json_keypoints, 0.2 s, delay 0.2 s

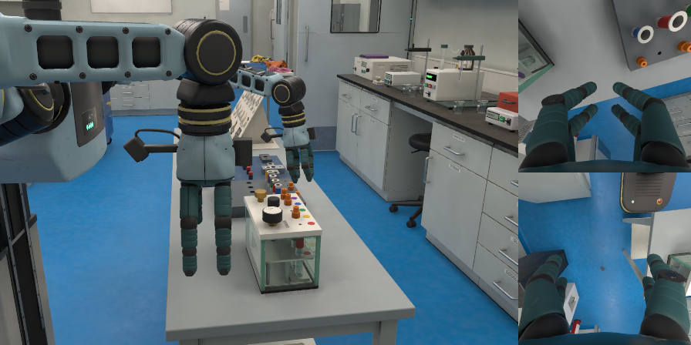R 350 -383 279, 0 0 -100, 0 100 0, 112, tips 19 -66 131, 19 66 131, -19 66 131, -19 -66 131. L 567 258 136, 18 -6 -98, 29 96 -1, 21, tips 18 19 131, 19 -18 131, -19 -18 131, -19 18 131. Base. Camera 375 -918 540, 6 95 -32, 100 -7 0
{"right": {"points": [349.7, -383.2, 398.8, 349.5, -448.8, 278.6, 349.6, -317.1, 278.9], "thumb": [18.6, -65.8, 131.2], "index": [18.6, 65.7, 131.2], "middle": [-18.6, 65.7, 131.2], "ring": [-18.6, -65.7, 131.2]}, "left": {"points": [545.6, 265.4, 253.6, 573.2, 277.7, 135.6, 561.4, 238.6, 135.9], "thumb": [18.4, 18.6, 131.1], "index": [18.6, -18.5, 130.9], "middle": [-18.6, -17.7, 130.7], "ring": [-18.6, 18.0, 130.8]}, "base": [0.0, 0.0, 0.000]}

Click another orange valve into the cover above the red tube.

{"right": {"points": [349.6, -382.7, 399.0, 349.5, -448.4, 278.9, 349.5, -316.7, 279.0]}, "left": {"points": [558.1, 333.5, 209.8, 584.8, 351.2, 92.4, 580.5, 310.8, 92.4], "thumb": [18.4, 19.4, 131.3], "index": [18.6, -18.1, 130.8], "middle": [-18.6, -18.0, 130.8], "ring": [-18.6, 17.6, 130.3]}}
